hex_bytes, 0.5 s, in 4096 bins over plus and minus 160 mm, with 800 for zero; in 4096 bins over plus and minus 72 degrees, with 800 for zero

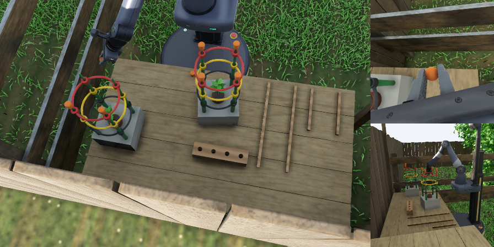R -455 1191 724, -60 80 -5, -9 0 100, 22. Base. Camera 2087, -8 94 33, 100 8 0

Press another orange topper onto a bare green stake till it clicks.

B6150F3BA87B7FB74BFF7800800800
